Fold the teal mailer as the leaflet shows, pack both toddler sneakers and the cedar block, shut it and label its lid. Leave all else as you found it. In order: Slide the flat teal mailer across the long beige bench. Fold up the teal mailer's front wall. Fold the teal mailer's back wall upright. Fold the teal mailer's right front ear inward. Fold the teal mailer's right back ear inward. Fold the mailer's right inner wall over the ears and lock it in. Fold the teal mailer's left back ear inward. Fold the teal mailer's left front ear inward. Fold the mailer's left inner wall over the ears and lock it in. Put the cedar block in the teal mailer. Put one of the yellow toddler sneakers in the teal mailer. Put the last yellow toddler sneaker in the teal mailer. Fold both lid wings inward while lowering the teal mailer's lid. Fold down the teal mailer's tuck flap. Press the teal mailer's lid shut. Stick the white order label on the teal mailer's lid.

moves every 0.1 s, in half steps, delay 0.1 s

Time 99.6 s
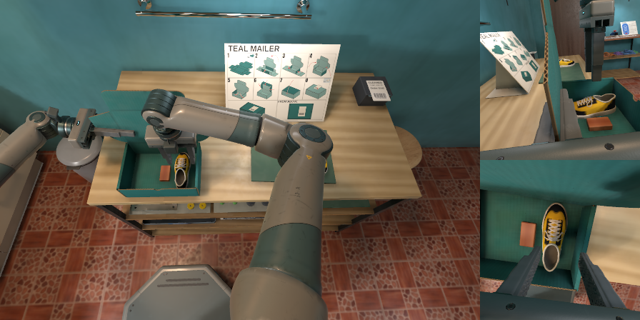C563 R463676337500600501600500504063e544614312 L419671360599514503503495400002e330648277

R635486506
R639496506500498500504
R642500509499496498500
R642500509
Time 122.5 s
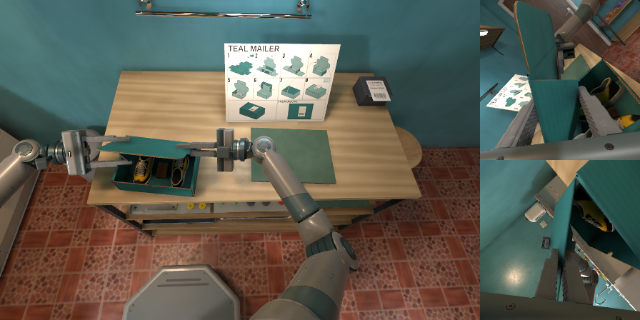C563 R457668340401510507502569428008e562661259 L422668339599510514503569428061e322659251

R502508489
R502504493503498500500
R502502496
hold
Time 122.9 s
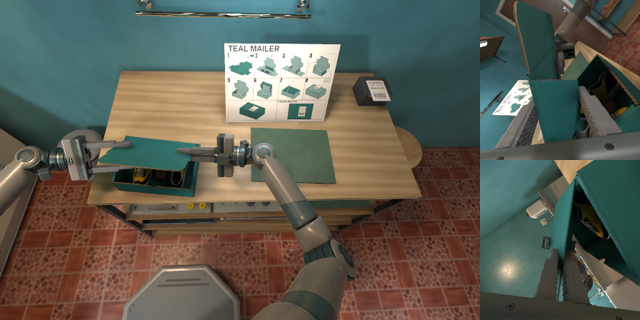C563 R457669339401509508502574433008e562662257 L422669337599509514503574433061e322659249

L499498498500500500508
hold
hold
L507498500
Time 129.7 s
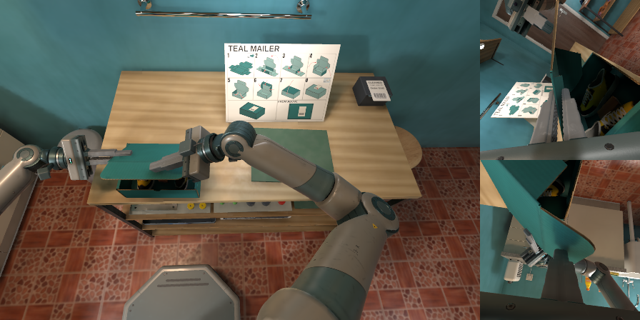C563 R446655316415553498503500400000e576636276 L422670337599511512500576434008e322659250

R498604501 L502502496508496497500
R501592512 L502506489512498496500
R501580512 L502506489515500496500
R502570509 L502510486518500497500
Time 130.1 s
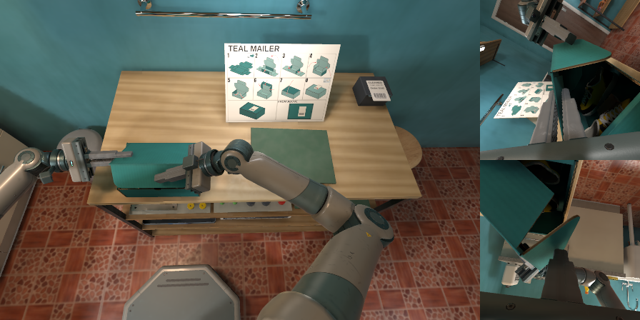C563 R445670316415552497503500400000e574641272 L422672336598510515501580439008e323661247

R502558506 L501514484520500497500
R501548502 L501516484522500496500
R503536500 L501516484522502496500
R502526499 L502518483525502496500
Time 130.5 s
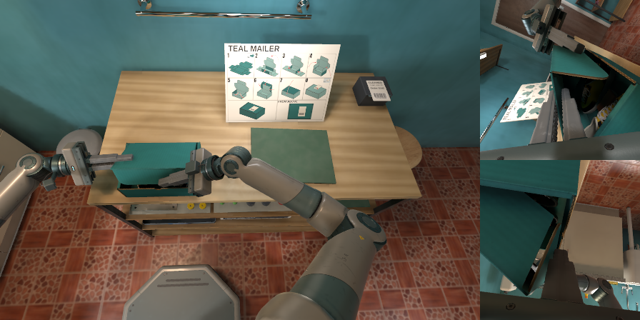C563 R445680317415553497503500400000e573644270 L422675334598509517501587451008e325663244

R503516498 L502520483525504496500
R502508496 L504522482528504497500
R503492490 L504524482526506498500
R502462486
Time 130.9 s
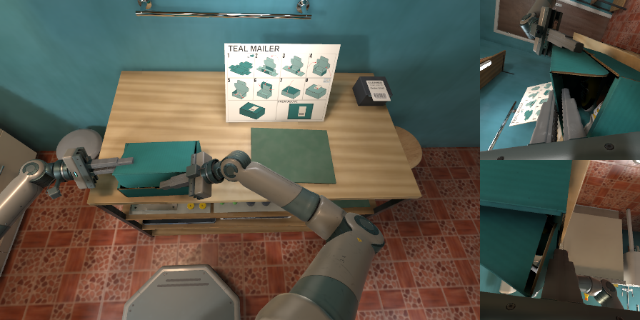C563 R445683316415553497503500400000e573645269 L422677333598506519502592462008e328667240

R502434486
R498412501
R493414518
R490442540
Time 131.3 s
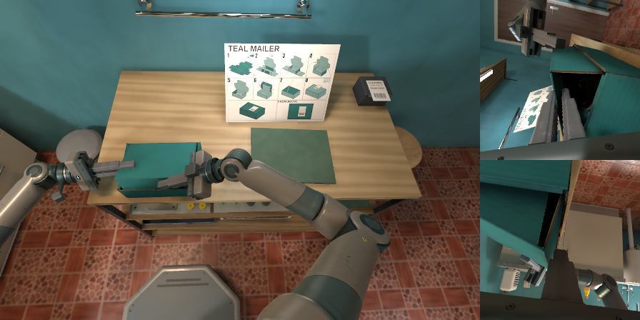C563 R446673315415553498503500400000e574641272 L422679332598505517501594467008e329667240

R487476550
R488508554 L500502497502500499500
R492520549
R497518532
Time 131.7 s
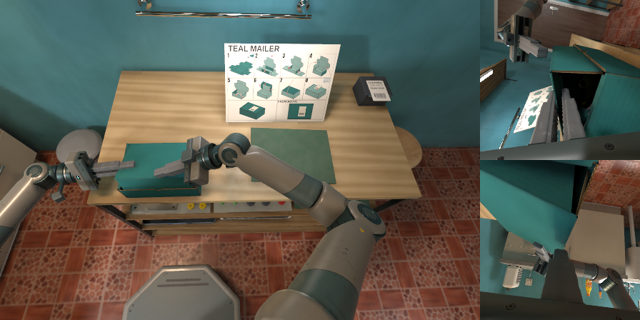C563 R444669324415553497503500400000e570641277 L423679332598506517500594467008e329667240

hold
hold
hold
hold
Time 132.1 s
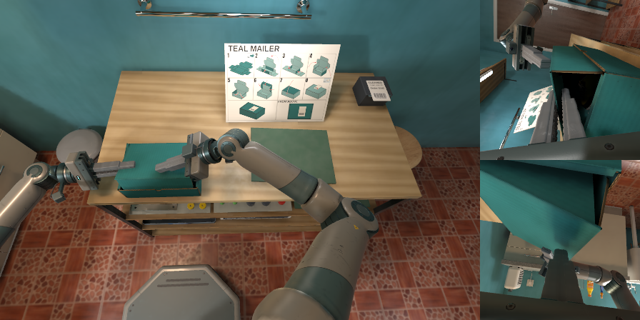C563 R444671326415553497503500400000e569641278 L423679332598506517500595467008e329667240

hold
R499500498
R496500498
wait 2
R499498498
hold
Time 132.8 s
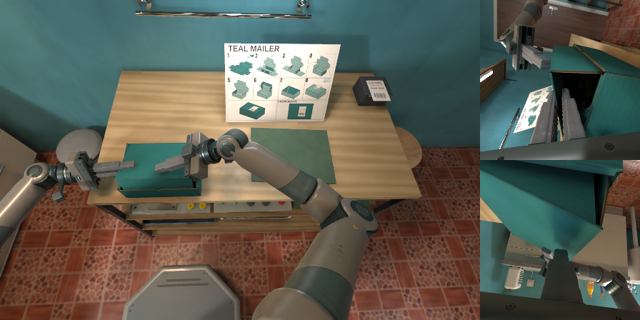C563 R443671326415553497503500400000e569641278 L423679332598506517500595467008e329667240

hold
R499506496 L499496498500500497510
R500512493 L497492500500500497522
R500512493 L494492499
L484492499
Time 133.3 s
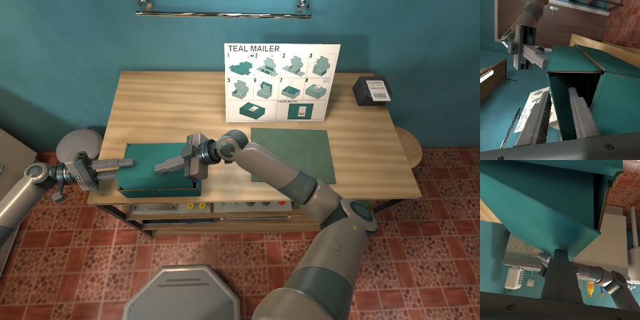C563 R443672326415553497503500400000e569642277 L422679332598505517501595467030e329667240

L446496498
L405498496
L372498493500500500500
R499504496 L367498492e446464488
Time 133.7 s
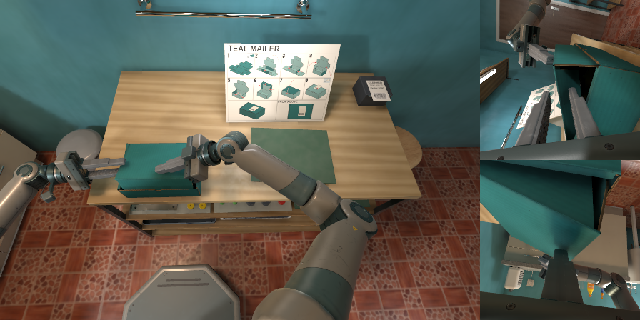C563 R443672325415553497503500400000e569642277 L410678332598504517501595467030e324665238

R501518492 L402498493
R501536484
R501550482
R502556483
